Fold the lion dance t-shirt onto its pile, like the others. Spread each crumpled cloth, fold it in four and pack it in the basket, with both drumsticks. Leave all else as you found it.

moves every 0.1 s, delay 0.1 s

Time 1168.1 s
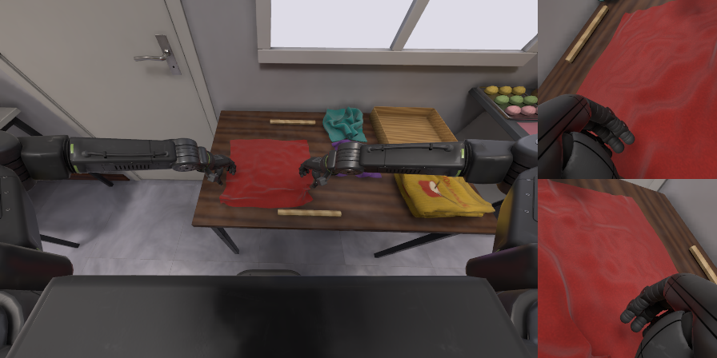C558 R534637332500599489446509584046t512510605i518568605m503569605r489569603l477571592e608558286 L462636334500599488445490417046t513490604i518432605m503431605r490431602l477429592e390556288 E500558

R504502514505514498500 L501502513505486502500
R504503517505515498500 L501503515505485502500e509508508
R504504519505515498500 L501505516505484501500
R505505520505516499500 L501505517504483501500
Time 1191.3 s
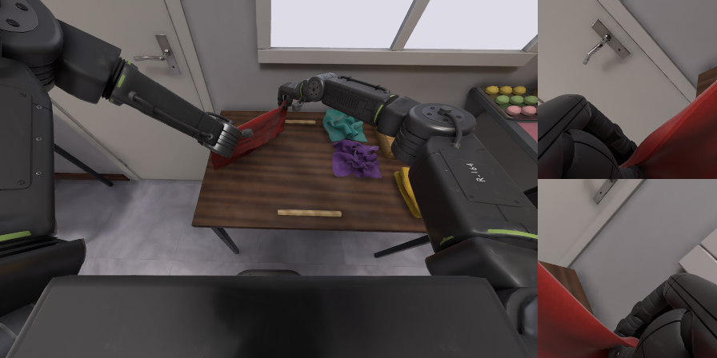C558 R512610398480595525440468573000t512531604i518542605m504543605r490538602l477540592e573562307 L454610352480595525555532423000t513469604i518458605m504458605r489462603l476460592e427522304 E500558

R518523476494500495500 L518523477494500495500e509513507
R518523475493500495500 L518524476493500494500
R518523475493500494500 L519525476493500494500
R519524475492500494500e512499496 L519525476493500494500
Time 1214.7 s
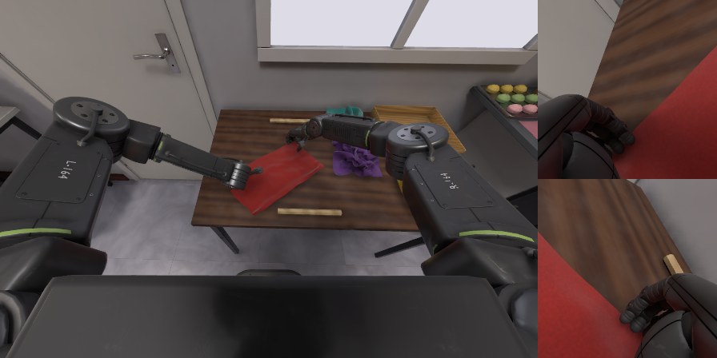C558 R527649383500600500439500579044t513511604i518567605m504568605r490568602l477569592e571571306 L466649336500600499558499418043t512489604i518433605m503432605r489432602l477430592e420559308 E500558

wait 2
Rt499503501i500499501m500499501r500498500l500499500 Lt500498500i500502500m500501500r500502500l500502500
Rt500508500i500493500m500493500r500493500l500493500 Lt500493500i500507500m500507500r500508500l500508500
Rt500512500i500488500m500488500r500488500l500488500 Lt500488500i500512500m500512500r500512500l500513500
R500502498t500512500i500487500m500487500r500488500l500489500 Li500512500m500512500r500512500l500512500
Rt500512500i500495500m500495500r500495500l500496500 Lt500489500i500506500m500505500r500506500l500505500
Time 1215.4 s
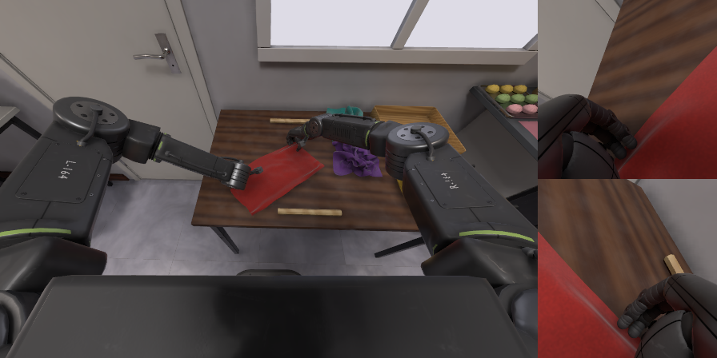C558 R527649383500600500439501579031t512516605i518559605m503559605r490560602l477560592e572571307 L466649336500600499558499418029t512482604i518440606m503441605r489441603l477440592e420559308 E500558

R499503499t501505500i500496500m500495500r500496500l500496500 Lt501496500i500506500m500505500r500504500l500503500
R499503499t501504500i500499500m500499500r500497500 Lt501496500m500503500
Rt501511497i500493499m500496499r500492500l500492500 Lt501497499i500503499m500501499r500504500l500504500
Rt502521493i499488497m500494498r500492500l500493500 Lt502485496i499508498m500504499r500505500l500506500
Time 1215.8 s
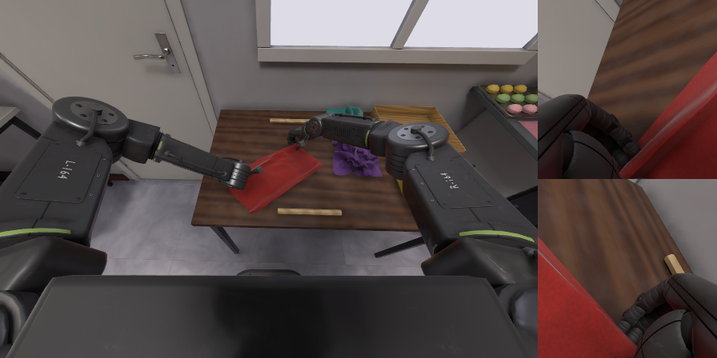C558 R527649383501600499439501579020t512521605i518554606m504554606r490553602l477555592e571571307 L466649336500600499558499418018t512478605i518447606m503447605r489447603l477445592e420559308 E500558

R499502499t503521493m500493498l500494500 Lt503476492i499512496m500506498r500505500
Rt501510497i500494498m500496499 L500502499
R500501498t500501500i500497499m500499500r500498500l500498500 Lt501490496i500506498r500503500l500503500
R500502498t499499501i500498500r500498500l500498500 L500502498t500497499i500504499m500501500
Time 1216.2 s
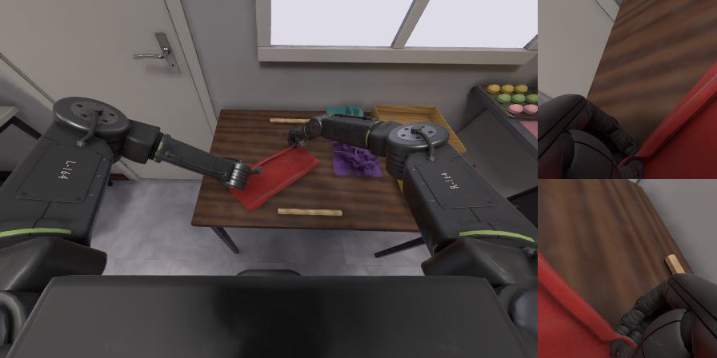C558 R527649382500600500439501579001t514535602i517547604m503549604r490546602l477548592e572571306 L466649336500600499558499418000t514464601i517452604m503451604r489452603l477450592e420559307 E500558

Rt499497501i500499500l500498500 Lt500500501i500502500r500502500l500502500
Rt499497501m500499500r500498500l500498500 Lt499502501i500501500m500500501
Rt499497501 L500503499t499503501r500502500l500502500
Rt499497501i500500501 Lt499503501
Rt499497501 Lt500504502i500500501
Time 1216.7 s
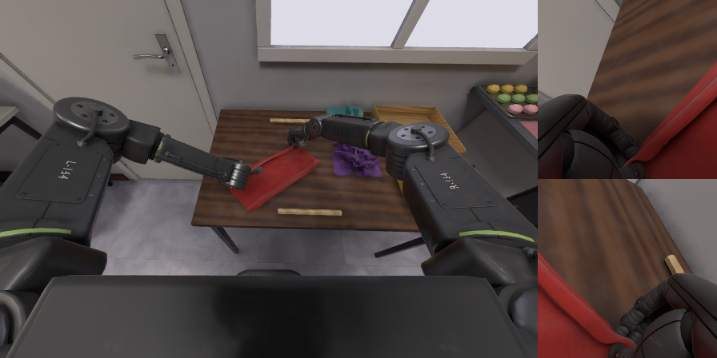C558 R527649382500600500439500579004t514532603i517547605m503549604r490544603l477546592e572571306 L466649336500600499558499418001t513466602i517453604m503452604r489455603l477453592e420559308 E500558

Li500499501
Rm500500501l500499500 Lt500504501
Rr500499500 Lr500501500l500501500
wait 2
R501502498t500501500i500499500m500499500 L500502498t500501500i501500500
R501501498t500506499i500497499m500498499 L500501498t500496499i500503499m500502500
Rt501511497i500494498m500497499l500499500 Lt500491497i500505498m500503499
Rt501513496i500493497m500496499r500499500 Lt501489496i500506498m500503499
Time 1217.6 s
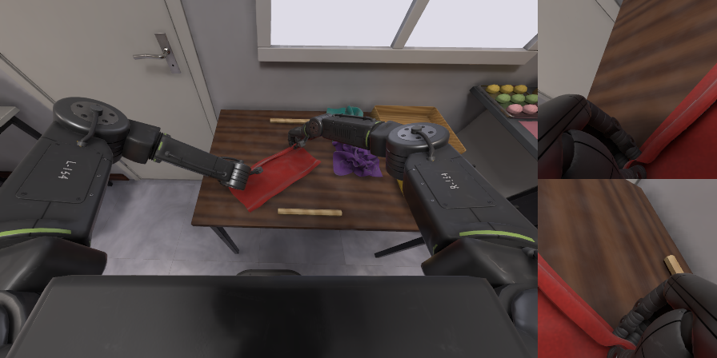C558 R527649382500600500439500579004t513530604i517546605m503548605r490543603l477545592e572571306 L466649336500600499558499418002t513468603i518453604m503452604r489457603l477455592e420559308 E500558

R500500498t501512496i500493497m500496499
Ri499493497r500499500l500499500 Lt501491497
Rr500499500
R500500499t500510496i499492497m500497498l500499500
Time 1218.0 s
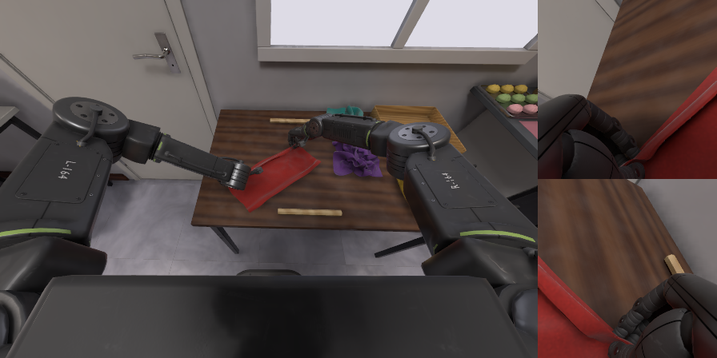C558 R527649382500600500439500579000t514534603i518546605m503546605r490542603l477544592e572571306 L466649336500600499558499418000t513465602i518454604m503453604r489457603l477455592e420559307 E500558

Rr500499500 Li499506498m500503499r500501500
Ll500501500
hold
Rm501497499 L500501499t501491497
hold
R501497498 L500498498
R501493497501500500500 L501493497i500507498
R503487495 L503488495501500500500t501491496e500491501
R504482493 L504482494t501490496m501503499r500501500e505482503
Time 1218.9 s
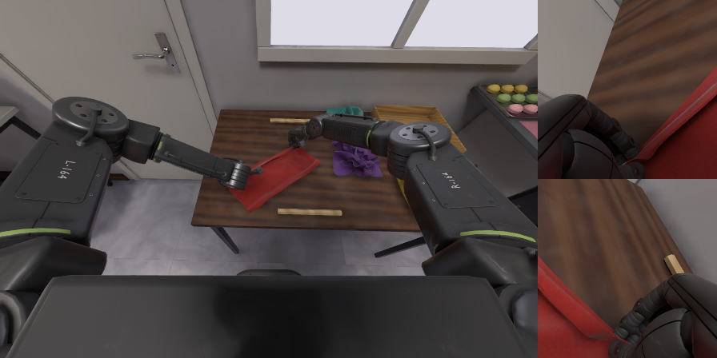C558 R527649382500600500439500579000t514534603i517546605m504545604r490541603l477543592e572570306 L466649335500600499558499418000t513465603i518454605m503453604r489458603l477456592e420559307 E500558

R505479491 L505479492l500501500e507477504
R506476490 L506477491e509474505
R507475488 L508475489m500504499
R508473487 L509473489e515467504
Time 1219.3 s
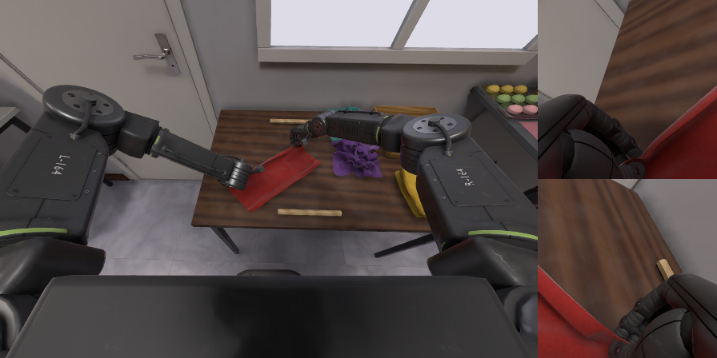C558 R528645380500600500439500579000t514534603i517546605m504544604r490541603l477543592e577565306 L467645334500600500558500418000t514465603i518454605m504454605r489458603l477457592e422553308 E500558

R510472485 L510473486i499508497e517465503
R511472483 L511473484e524461503
R513472481 L513472482e524463501
R514472479 L514472481r500501500e526463500
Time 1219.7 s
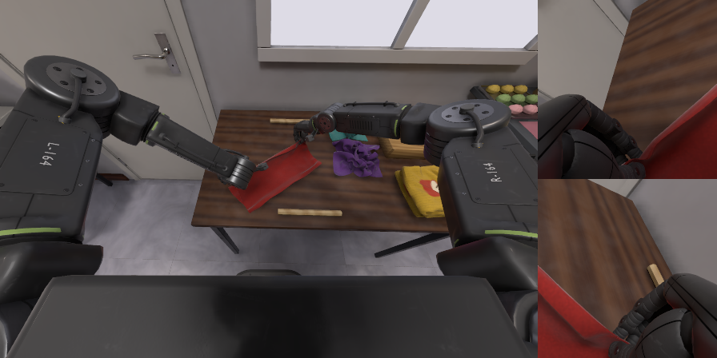C558 R531635376500600501439500580000t514534603i517546605m504544604r490541603l477543592e584557304 L470636330501600500557500418000t513465603i518454605m503454605r489458603l477457592e426543309 E500558

R516474477 L515474479e528464498
R517476476 L516476478e527470497
R518479475 L518479476e523478498
R518482474 L518483475e520486499
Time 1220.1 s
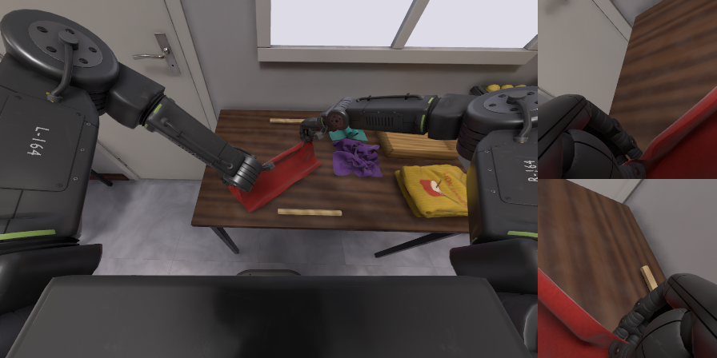C558 R535628370500600501439499579000t514534603i517546605m504544604r490541603l477543592e592550300 L475628324500600500557500418000t513465603i518454605m503454605r489459603l477457592e434532309 E500558

R518486473 L519486474e523489499
R519489473e527497479 L519489473e529487498
R518492474e526502478 L519492475e531488497
R517495476e523503480 L518495476e531488497
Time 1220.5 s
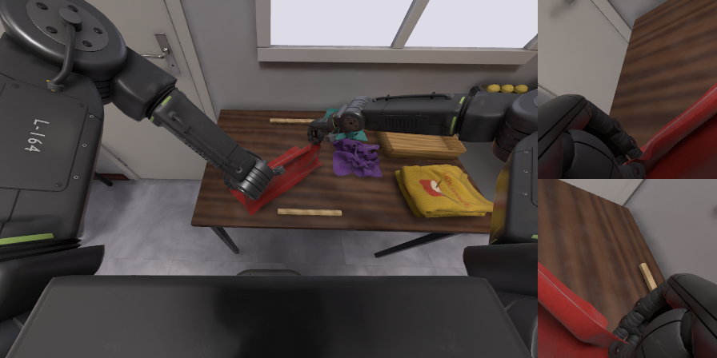C558 R541623363500600501439499579000t514534603i517546605m504544604r490541603l477543592e600546294 L480623317500600500558500418000t513465603i518454605m503454605r489459603l477457592e441527308 E500558

R515500478 L515500479e530494497
R512506482 L513506482
R510511484 L510511485
R508514487 L508514487e512518505
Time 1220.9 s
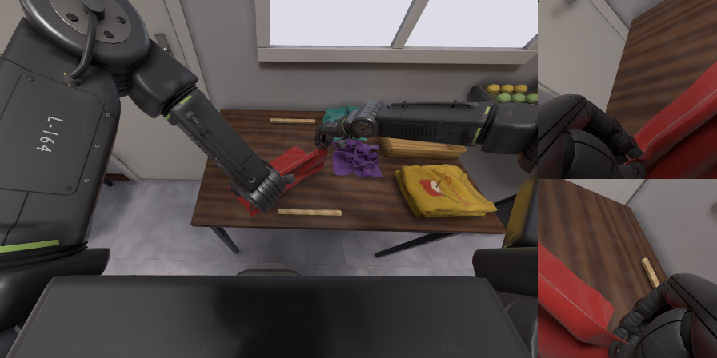C558 R546622357500600501439499579000t514534603i517546605m504544604r490541603l477543592e606546288 L485622311500600500558500418000t513465603i518454605m503454605r489459603l477457592e450525308 E500558

R505512490 L505512491e506518505
R503508494 L503508494t501489496
hold
hold
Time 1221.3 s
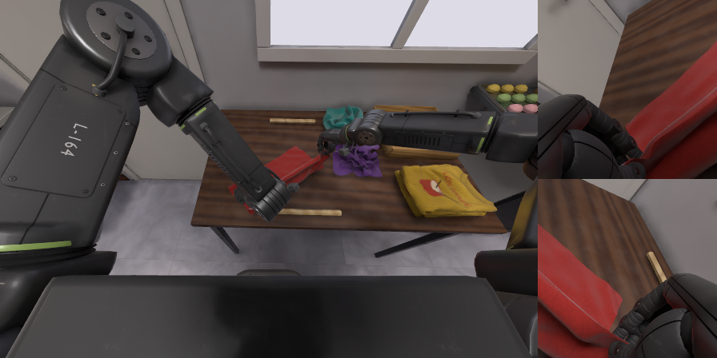C558 R548626353500600500439500579000t514534603i517546605m504544604r490541603l477543592e608548286 L488626307500600499558499418000t513465603i518454605m503454605r489459603l477457592e453529309 E500558

Ll500501500
Lm500504498
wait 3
R498499499 L498500499
hold
hold
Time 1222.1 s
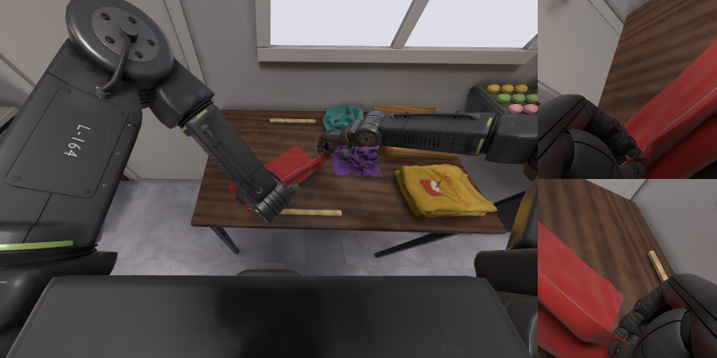C558 R548627353500600500439500579000t514534603i517546605m504544604r490541603l477543592e608548286 L488626307500600499558499418000t513465603i518454605m503454605r489459603l477458592e453530309 E500558

hold
R498500500 L498500500
R496502503 L496502503
R493504506 L493504507501500500500
R490506510 L490506511
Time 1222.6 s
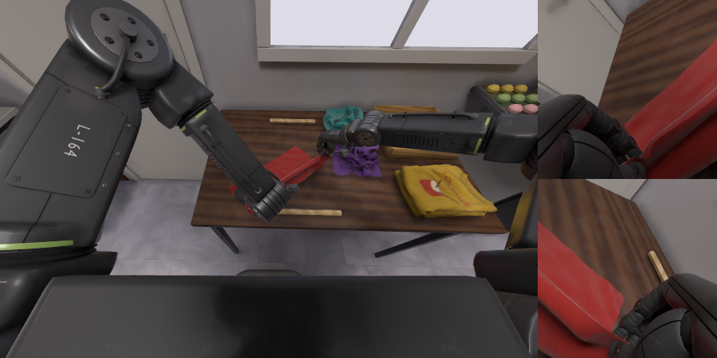C558 R548627354500600500439500579000t514534603i517546605m504544604r490541603l477543592e608549287 L487627308500600499558499418000t513465603i518454605m503454605r489459603l477458592e453530309 E500558

R488508514 L487508514
R486511516 L485511516
R486514517 L484514517
R485516518 L484517518
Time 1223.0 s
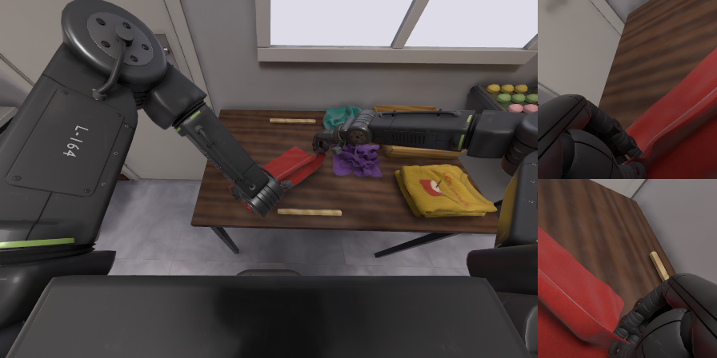C558 R545630358500600500439500579000t514534603i517546605m504544604r490541603l477543592e604550290 L484630312500600500557500418000t513465603i518454605m503454605r489459603l477458592e450531309 E500558

R484518518 L484519519
R485519517 L484520518e483517504
R485521516 L485521518e479524504
R486522515 L485523516e475530504
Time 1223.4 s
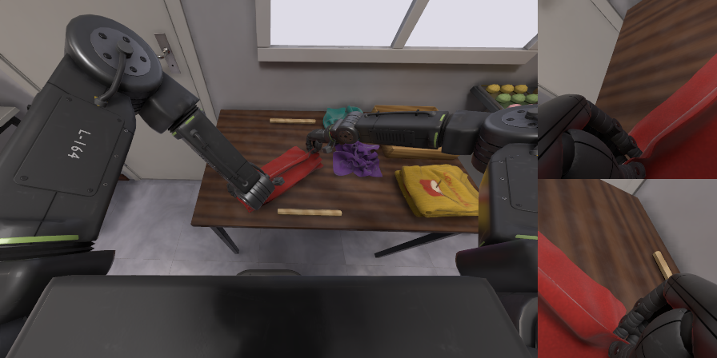C558 R540636364500600500439500579000t514534603i517546605m504544604r490541603l477543592e598554296 L479635318500600500558500418000t513465603i518454605m503454605r489459603l477458592e446535310 E500558

R488523514 L486524514e475532503
R489522512 L488523513e479528502
R490520511 L490522511e482527501
R492518508 L492519509e485524500
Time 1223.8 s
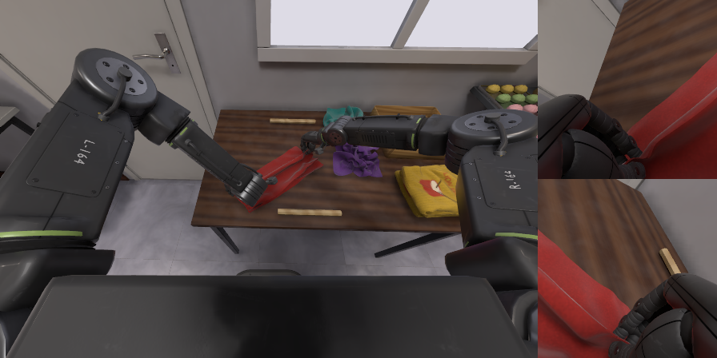C558 R537643368500600500439500579000t514534603i517546605m504544604r490541603l477543592e591559300 L476643323500600500558500418000t513465603i518454605m503454605r489459603l477458592e439544311 E500558

R494515506 L493516507e487523500
R496511503 L495511504
R497506501 L497506501
hold
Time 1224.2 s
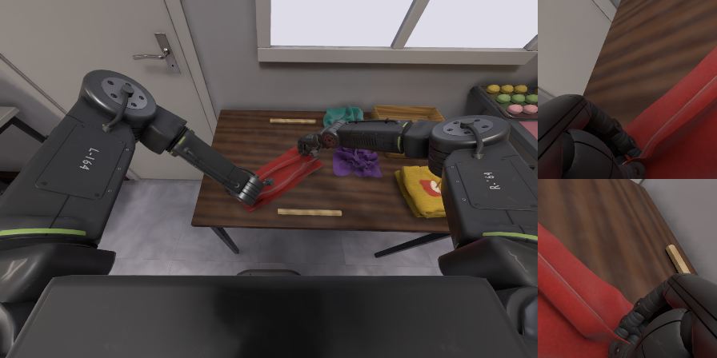C558 R535648370500600500439500579000t514534603i517546605m504544604r490541603l477543592e587563301 L474648325500600500558500418000t513465603i518454605m503454605r489459603l477458592e435551311 E500558

hold
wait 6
R500493499 L500494499
R500487499 L500488499
R500481498 L501481499
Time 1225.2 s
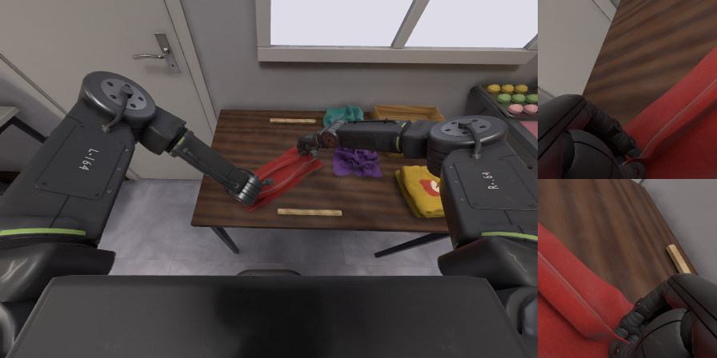C558 R535648371500600500439500579000t514534603i517546605m504544604r490541603l477543592e587564302 L474648325500600500558500418000t513465603i518454605m503454605r489459603l477458592e435551311 E500558

R500477497e505486500 L501477498
R501474497e506482499 L501474498
R502471496 L501472497e501473498
R503469494499500500500 L503469495500501500500e507466497
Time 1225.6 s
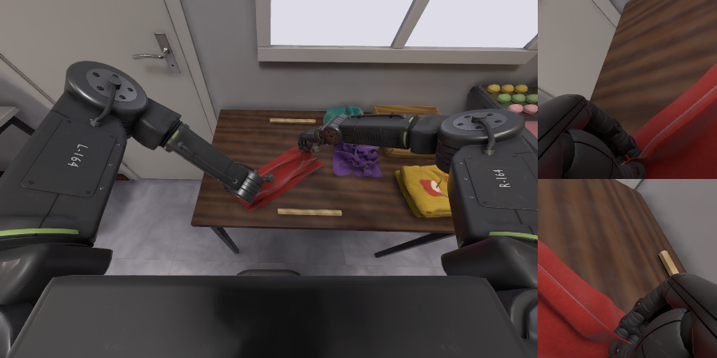C558 R535642371500600500439500579000t514534603i517546605m504544604r490541603l477543592e588559301 L474642325500600500558500418000t513465603i518454605m503454605r489459603l477458592e433547311 E500558

R505466491 L505467492500502500500e508464496
R508465488 L508465488499504500500e504467495
R510465484499500500500 L510466485499505499500e503472494
R513469481499500499500 L513470482498506499500
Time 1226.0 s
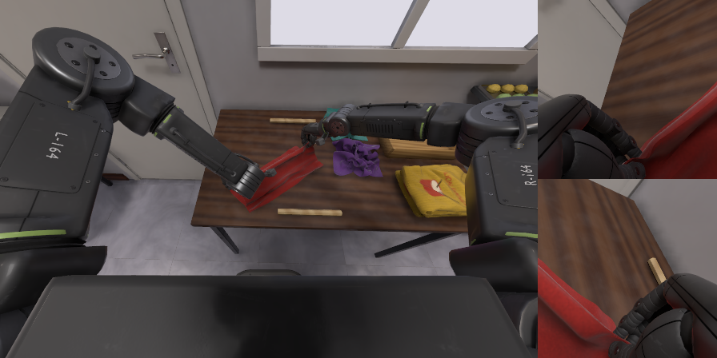C558 R537632369500600500439500579000t514534603i517546605m504544604r490541603l477543592e593553299 L476632323500600500556500417000t513465603i518454605m503454605r489459603l477458592e435536310 E500558

R514474478498500499500 L515475479498506499500
R518479475 L519479475498507499500e513483497
R521483471497500499500 L522483471498507499500e523480497
R524487468497500498500 L524487468498508499500e528482497
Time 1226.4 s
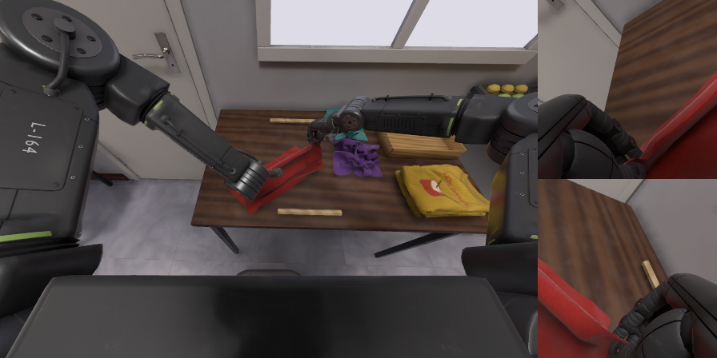C558 R540624364501600499439501580000t514534603i517546605m504544604r490541603l477543592e599547294 L479624318501600499551498414000t513465603i518454605m503454605r489459603l477458592e436530309 E500558

R525491466497500498500 L525492466497508499500e530487498
R524497465497500498500 L524497466497508499500e531492498
R524502466497500498500 L524502468497508498500e531498499
R523508467497500498500e521506475 L523507469497508498500e529506501
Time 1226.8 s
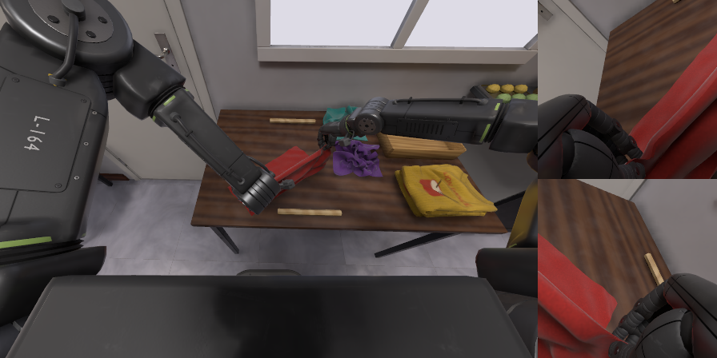C558 R548620355502600497440504580000t514534603i517546605m504544604r490541603l477543592e607544286 L486621309502600496544496410000t513465603i518454605m503454605r489459603l477458592e445525308 E500558

R522511469497500498500e520512475 L522511470497507499500e525517504
R520514471 L521514472498506499500e522525506
R518515474 L519516474e526524504
R516517477 L517517477499502499500e528521501
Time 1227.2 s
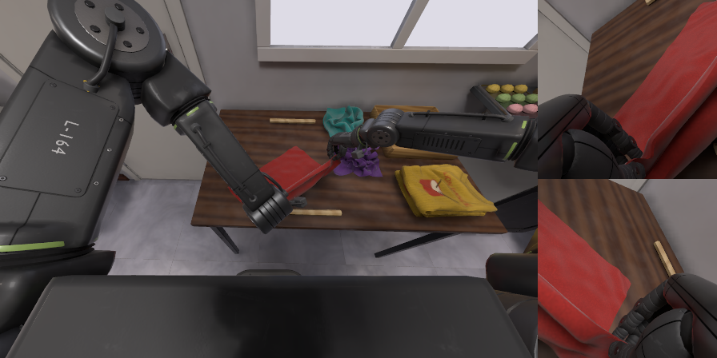C558 R555623344504600494440507579000t514534603i517546605m504544604r490541603l477543592e614547279 L494623299503600493536493407000t513465603i518454605m503454605r489459603l477458592e454529309 E500558

R515518479 L515518479e529517499
R513519481 L513519481e528517498
R511518483 L511519483e526517497
R509518486 L509518486e521516498
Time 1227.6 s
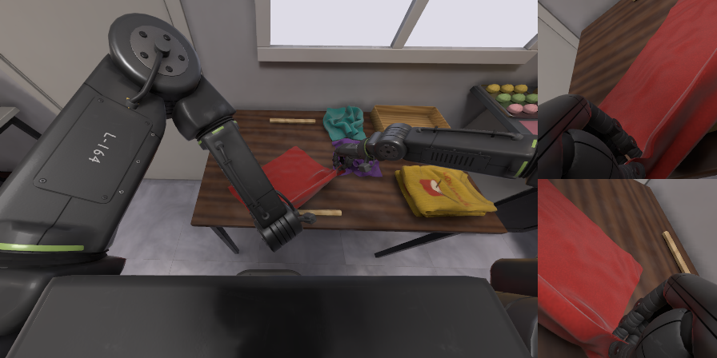C558 R560629338504600493440508579000t514534603i517546605m504544604r490541603l477543592e617550273 L499629292503600492535492407000t513465603i518454605m503454605r489459603l477458592e462535309 E500558

R507516488e504510493 L507517489e519514497
R504511492e502508495 L504511492e512509498
R502506495e501505498
Re499503501 L500502497
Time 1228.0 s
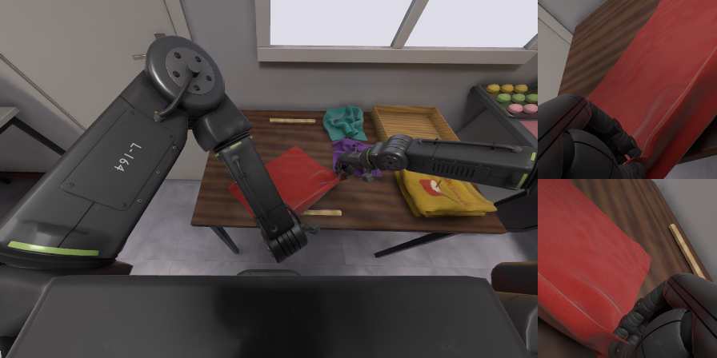C558 R563634334504600493440508579000t514534603i517546605m504544604r490541603l477543592e619552270 L502634289503600492535491407000t513465603i518454605m503454605r489459603l477458592e469539308 E500558

hold
hold
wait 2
R497495502500500499500 L497496502
R494491505 L494492505
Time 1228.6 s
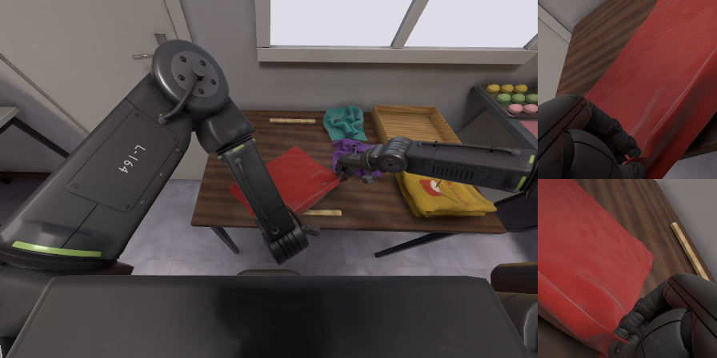C558 R563635334505600493440508579000t514534603i517546605m504544604r490541603l477543592e619553270 L502635288503600492535491407000t513465603i518454605m503454605r489459603l477458592e469540308 E500558

R491487509500499499500 L491488509e483490503
R489484511 L489485511e479490503
R488483513 L488484514500499501500e475489504
R486483515 L486483516e471488504
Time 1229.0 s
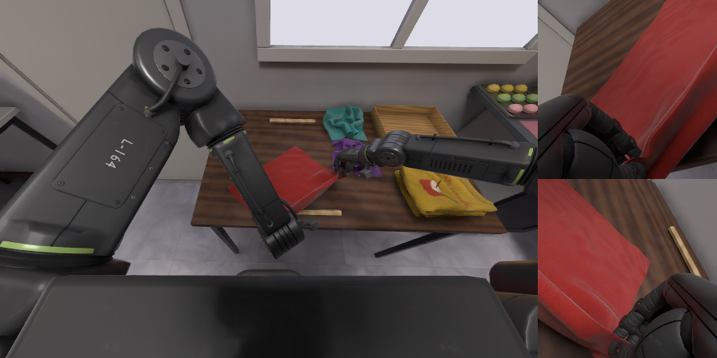C558 R561631337505600493439509579000t514534603i517546605m504544604r490541603l477543592e618552272 L500631291503600492535491407000t513465603i518454605m503454605r489459603l477458592e465537308 E500558

R484483518501500500500 L484484518500498501500
R482483521 L482484521501497501500
R480485523502500501500 L480485523502495501500e479480497
R479487525503500502500 L479488524503493501500e481480497
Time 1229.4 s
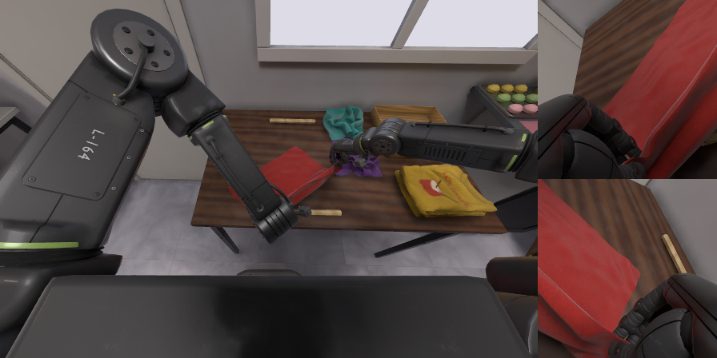C558 R557627341505600493439509579000t514534603i517546605m504544604r490541603l477543592e615550277 L496627296503600492536492407000t513465603i518454605m503454605r489459603l477458592e457533309 E500558

R478492526504500502500 L478492526504492501500e482484497
R477498527504500502500 L477498527504492501500e482492499
R476504527503500502500 L476504528504492502500
R476509528503500502500 L476509528504492502500
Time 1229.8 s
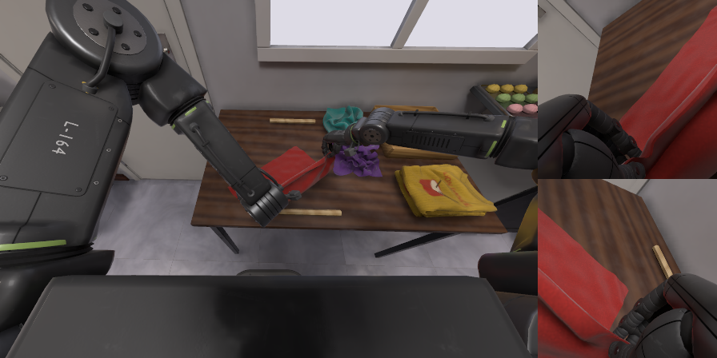C558 R551624351503600496439505579000t514534603i517546605m504544604r490541603l477543592e611549283 L489625305502600496544495410000t513465603i518454605m503454605r489459603l477458592e451528309 E500558

R477513527503500502500 L477513527503492502500
R479517525503500502500 L479517525503493501500e484516504
R480520523 L480520523502494501500e482520505
R482523521502500501500 L481523521502495501500e485521505
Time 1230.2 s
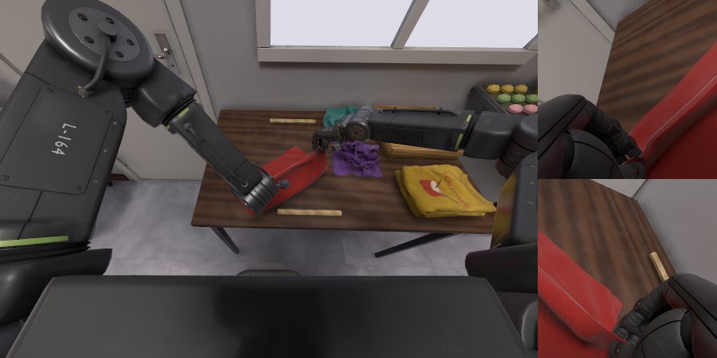C558 R544629359501600498439502579000t514534603i517546605m504544604r490541603l477543592e604552290 L483629314500600499551499414000t513465603i518454605m503454605r489459603l477458592e446530309 E500558

R483524519 L483525519501495501500e491521504
R485526517 L485526517501496501500e493521504
R487525514 L487525515501496500500e488524504
R489525512t500510496 L488525513e486530503
